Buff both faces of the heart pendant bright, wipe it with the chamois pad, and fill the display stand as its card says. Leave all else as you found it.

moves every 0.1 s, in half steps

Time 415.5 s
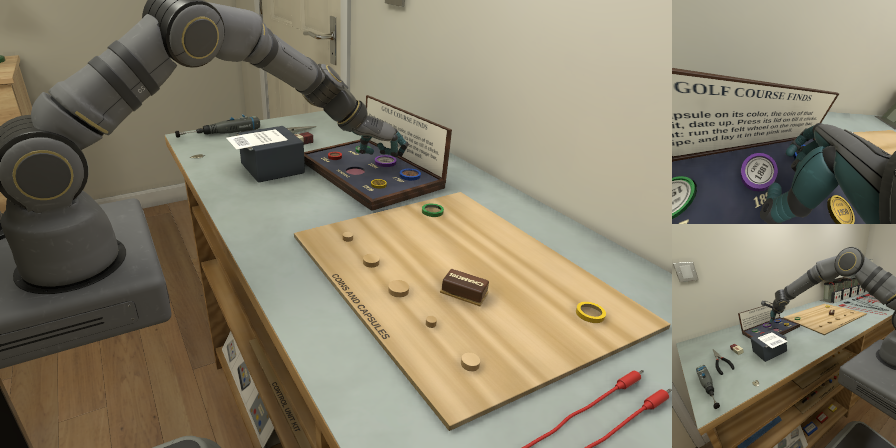C530 R523598500513590541596499471024t513513591i513565592m505536563e445522432

hold
R515492460500498500500t500497500i500503500
R530486421500496500500t499495501i499505500
R543488384
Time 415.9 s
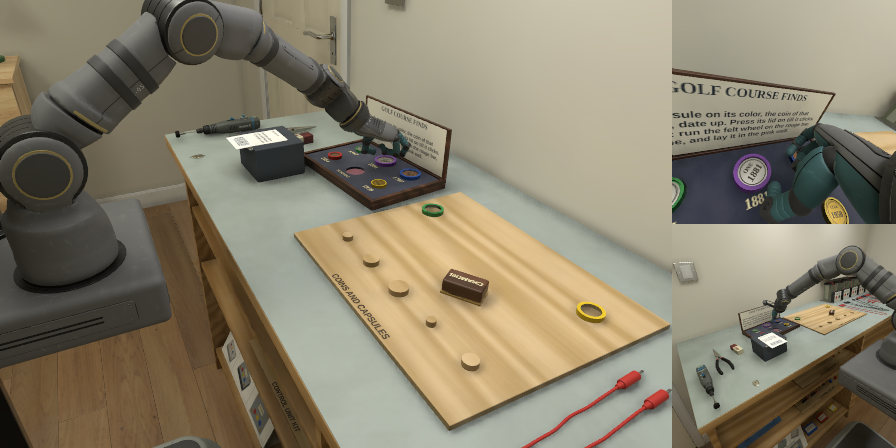C530 R525597496513590541596499472026t513513591i513567592m505536563e446520430

R546494370501494503500t500497500i500502500
R548502367
R548506367500494500500
R548508367500496500500
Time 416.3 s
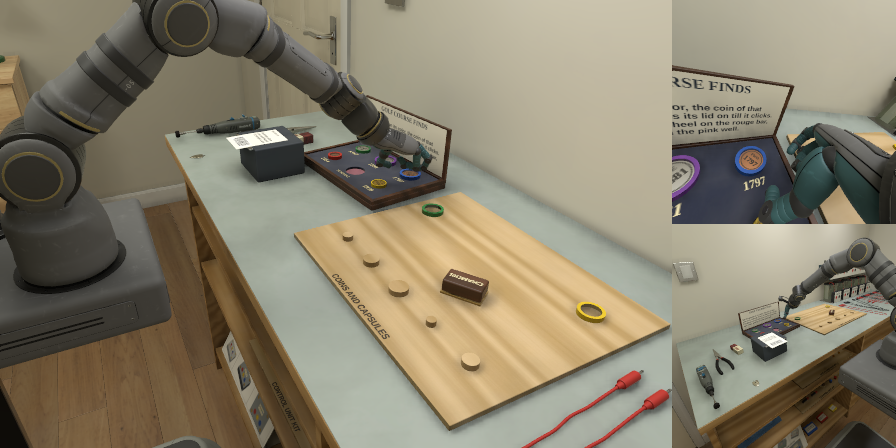C530 R531596478511590541597500474030t513510591i513569592m505536563e447516419

R547512368500496500500
R544514378500496500500
R538516393500494500500
R528516420
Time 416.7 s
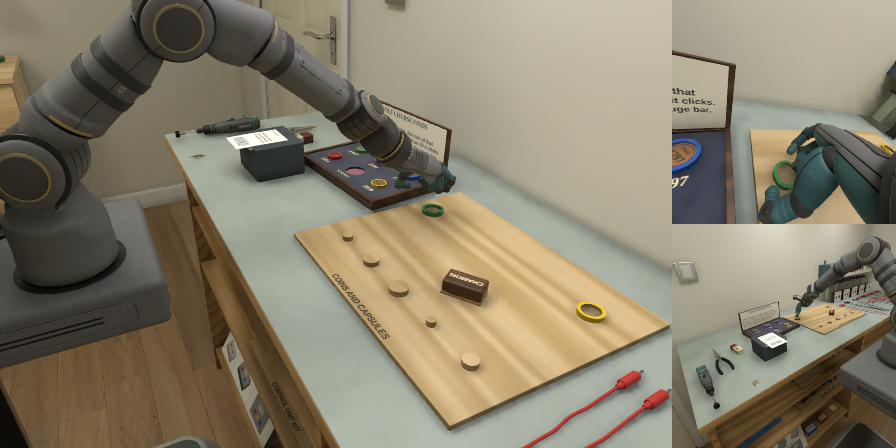C530 R539598456510590542597500477030t513510591i513569592m505536563e450516408

R519516444500496500500
R512512470
R506506485
hold
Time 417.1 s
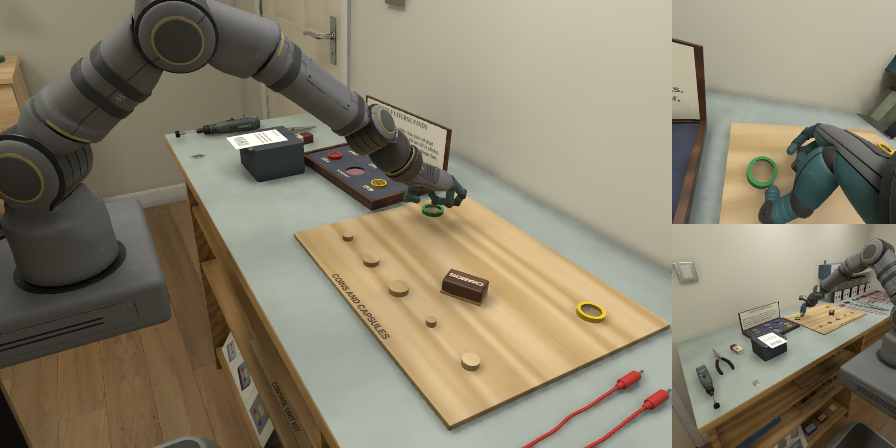C530 R541601449509590542598500479030t513510591i513569592m505536563e452517403

hold
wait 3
R499500502
hold
hold
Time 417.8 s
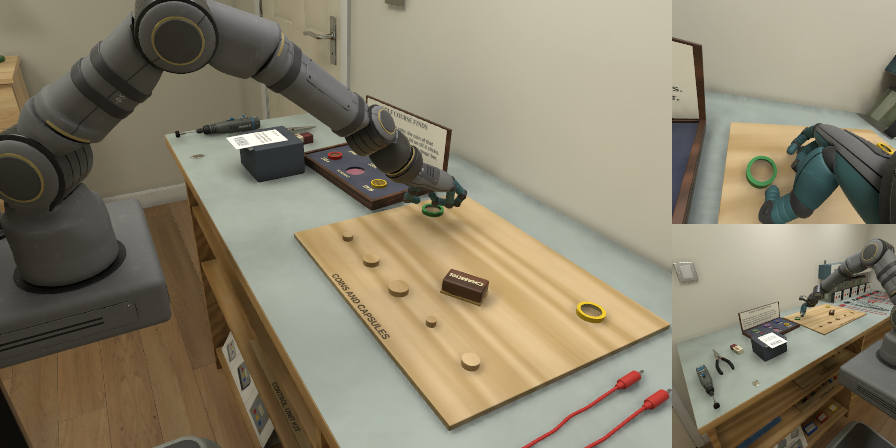C530 R541601449509590542598500479030t513510591i513569592m505536563e452517403

hold
R500500500
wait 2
R506508519t500501500i500499500
R509518537499498502500t500503500i500498500m500500499
R509526537t500501500i500499500m500501500
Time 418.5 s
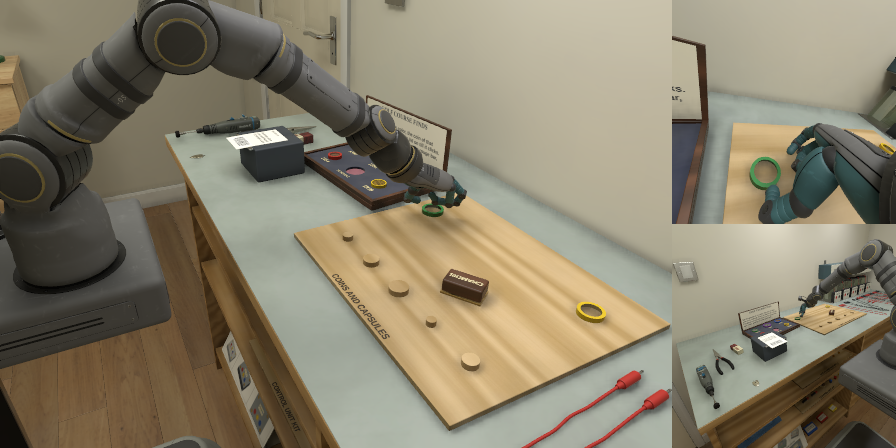C530 R542601450509590542598500479029t513510591i513569592m505536563e453518405

R507526524
R502520508e505510521
R501512503
Rm500499500
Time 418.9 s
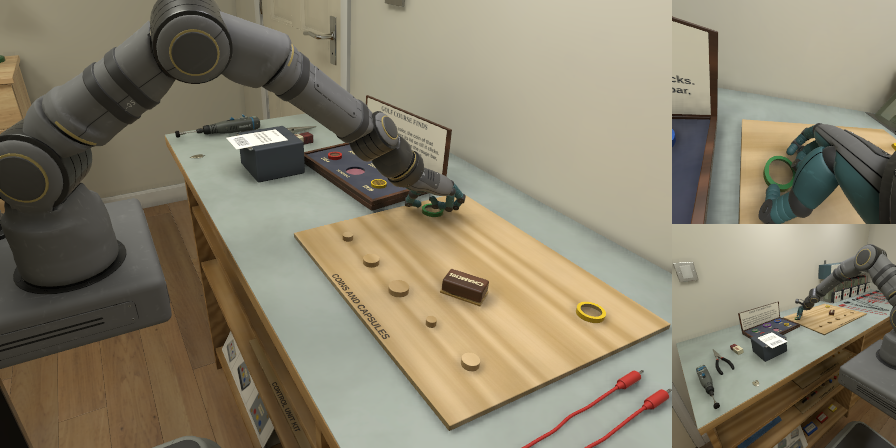C530 R542606454508591541598500479028t513511591i513568592m505537563e454521407

R500502500
hold
Rt500503500i500497500
Rt500506500i500495500
Ri501495500
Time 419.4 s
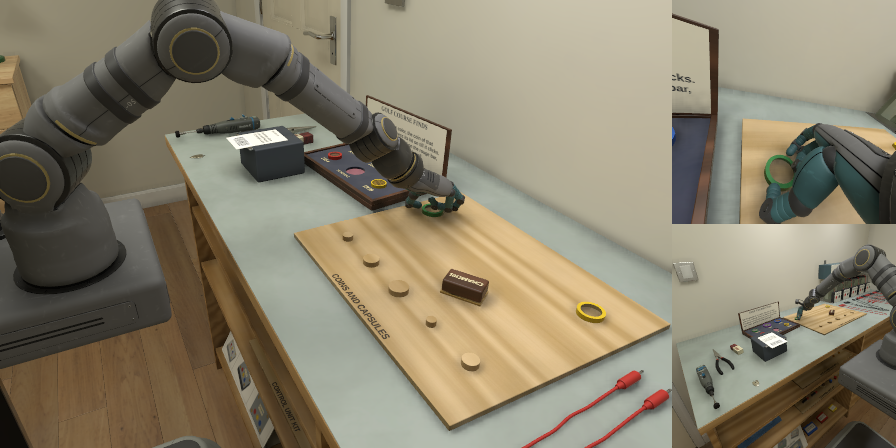C530 R542606455508591541598500479025t513513591i513565592m505536563e454521408

Rt500500499i500499499
Rt500502499i500497499m500500498
Rt500501499i500498499m500500497
Rt500501500i500499500
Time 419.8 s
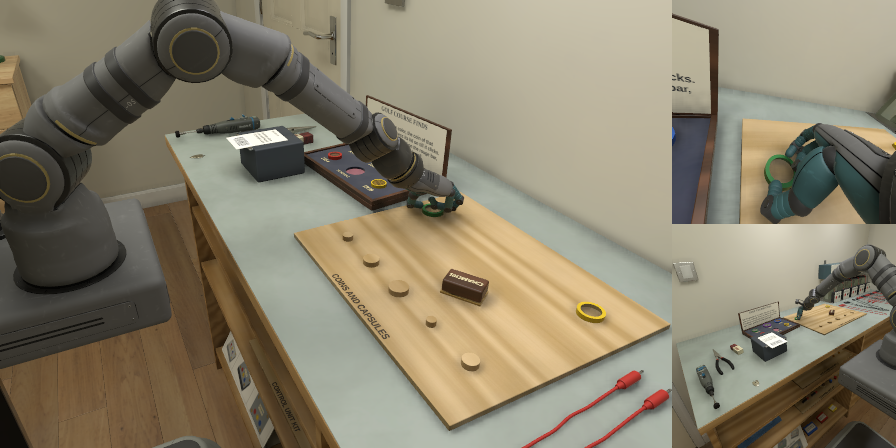C530 R542606455508591541598500479021t513515590i514563591m505536561e454521408

Rt500502500i500498500m500500497
hold
R501498498t500503500i500497500m500500498
R501496498
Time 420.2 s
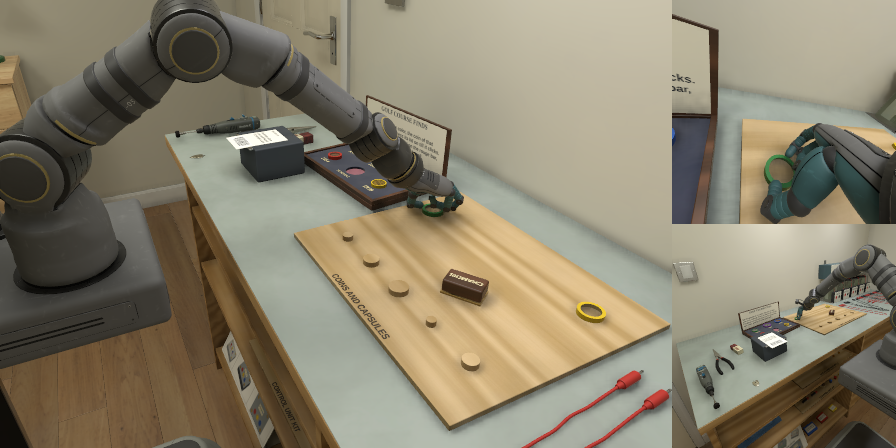C530 R542606454508591541598500479021t513515591i514563591m505536558e454521408

R501492498t501503499m500501499
R497484505m500501499
R485466531t501504499i501496499
R472452564m500500499
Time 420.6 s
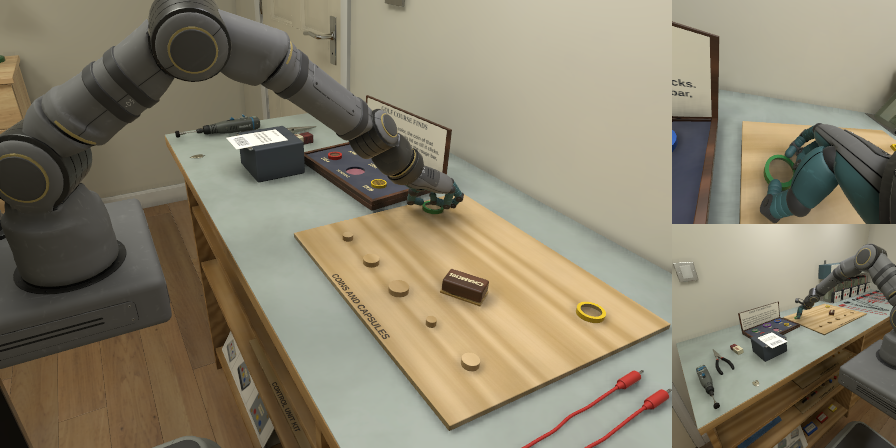C530 R542604455508591541598500479021t514516590i513563592m505537557e454520407

R457450595
R450458612
R446470621
R446478623
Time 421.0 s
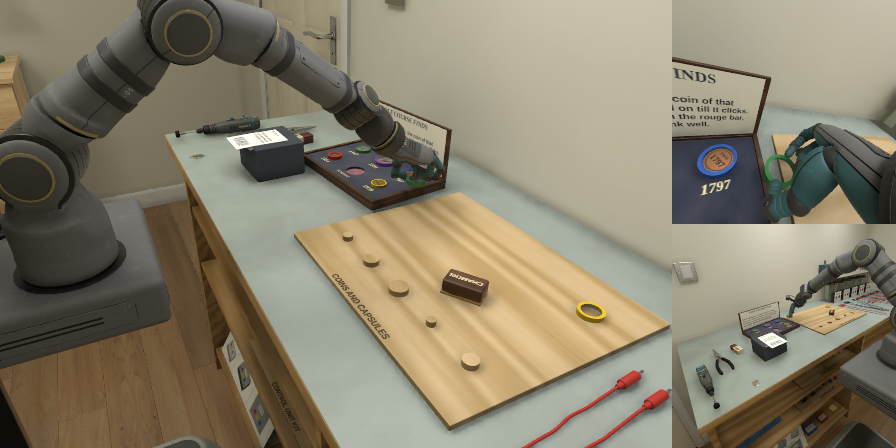C530 R535597471508591541598500479021t514516591i514563592m505537556e450517414

R445484625
R445490625e482512567
R444494624
R443498626
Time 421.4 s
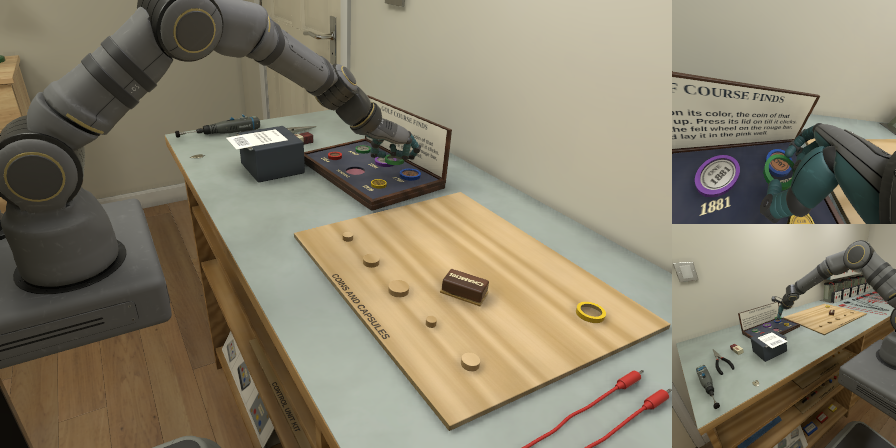C530 R526595491508591541598500479021t514516591i514563592m505537556e447518425

R443500626
R445506622t500504499
R449512614503500499500m500500499
R456516597i500495498
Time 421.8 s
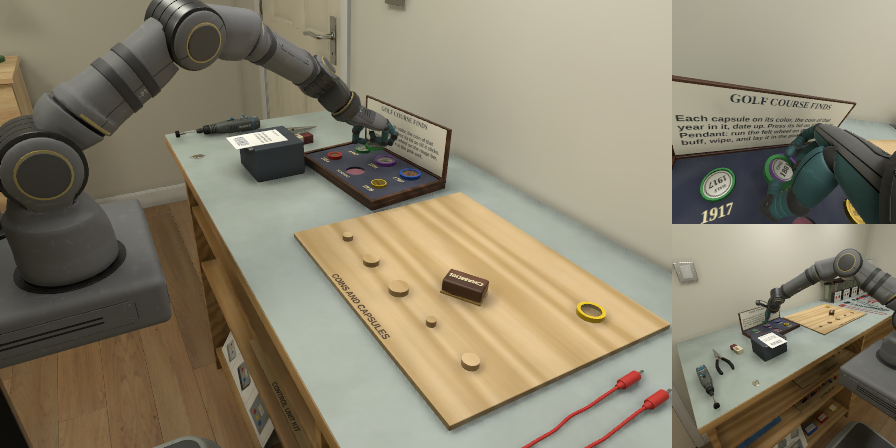C530 R518595509508591541598500479021t514516591i514563592m505537556e445524435

R468522571
R480522546m500500499
R489516524
hold
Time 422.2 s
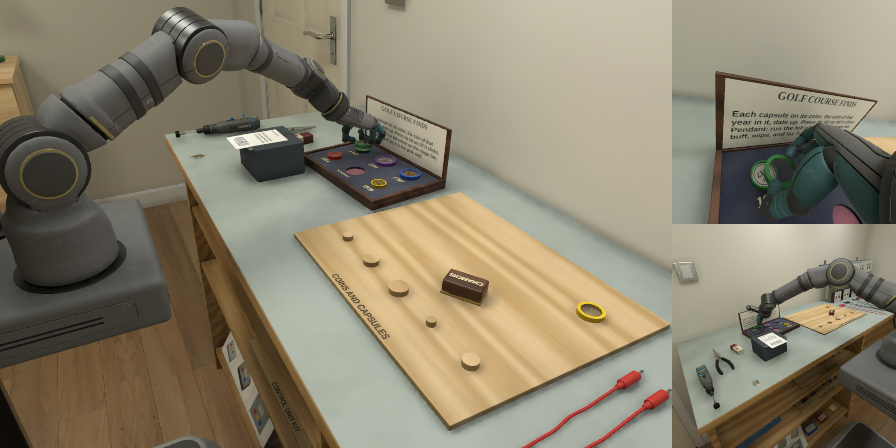C530 R513599521509590542598500479021t514516591i514563592m505537555e444530441

R499502502
hold
hold
hold
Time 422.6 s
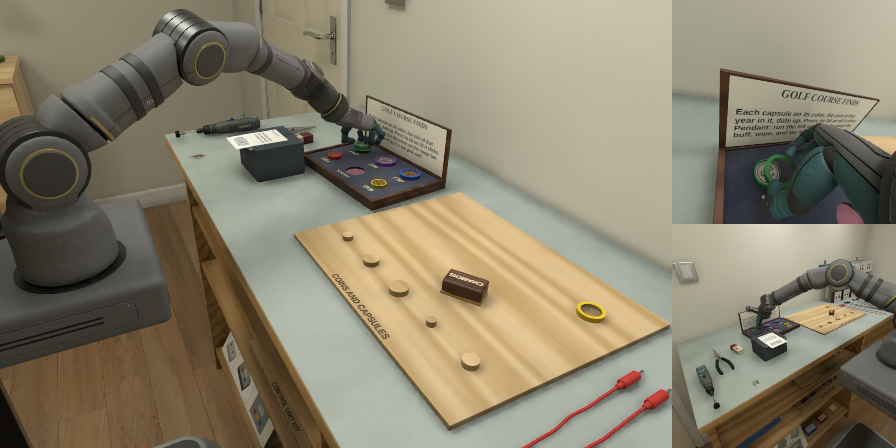C530 R513599521509590542598500479021t514516591i514563592m505537555e444531442

hold
R501498498
R502496496
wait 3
R502502508514500496500
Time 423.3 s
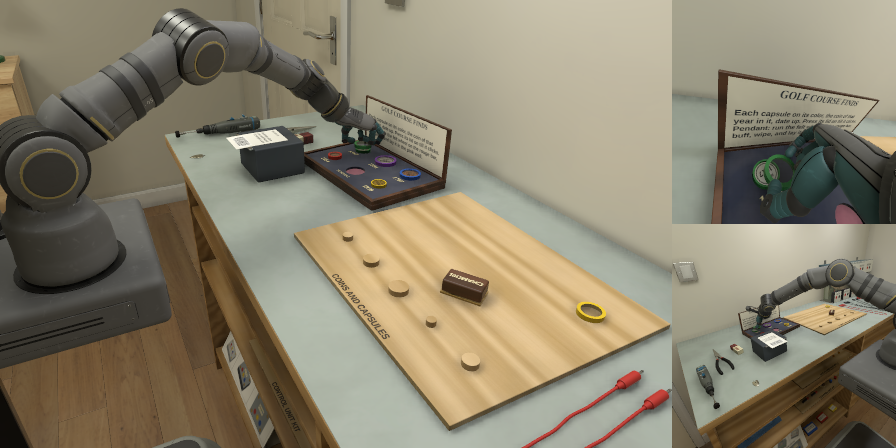C530 R513599521509590542598500479021t514516591i514563592m505537555e444531441

R500508516526500494500
R500510516526500494500
R499512511
R500508504507500499500
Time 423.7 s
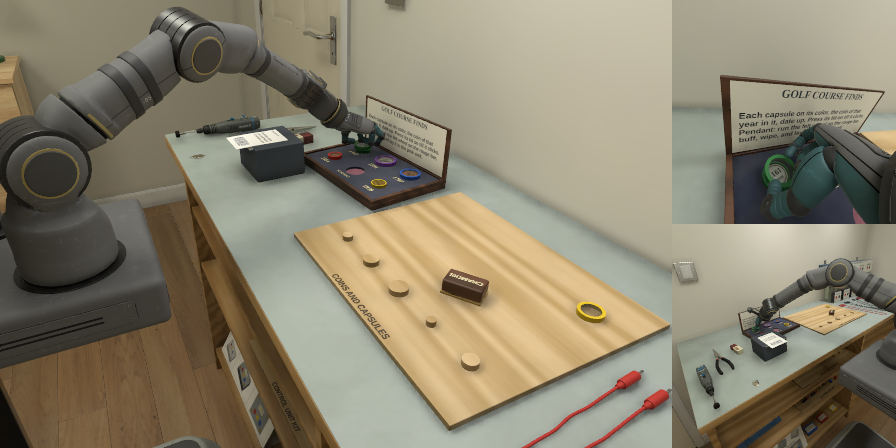C530 R513601524511584553598500479021t514516591i514563592m505537555e443530442

R501508503
hold
R502504501
R502502501495500502500
